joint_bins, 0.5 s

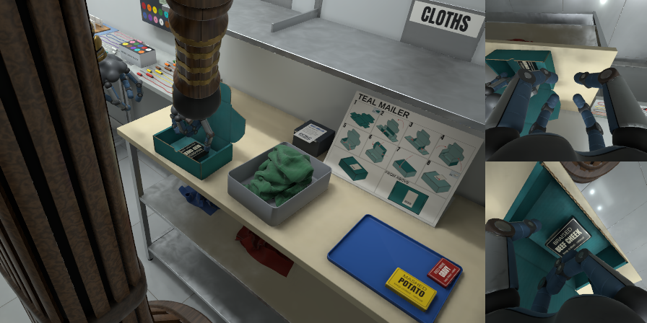R joints -51 25 1 56 0 -81 -40, 484 243 944, 1 0 -100, 0 100 0, 130, tips 0 -75 179, -26 0 112, 0 74 179, 16 0 145. L joints 11 -18 31 115 29 -90 -84, 387 463 1052, 34 -17 -93, -62 70 -36, 50, tips 0 35 179, 35 0 178, 0 -35 179, -35 0 179. Torso joints 744. Base. Camera -288 -615 1733, 62 49 -61, 65 -76 4

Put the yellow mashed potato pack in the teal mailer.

136 90 128 207 129 87 120 169 128 128 128 128 128 128 128 128 128 128 128 128 128 128 128 128 128 128 128 65 128 128 128 128 128 128 128 128 128 128 128 128 128 128 128 128
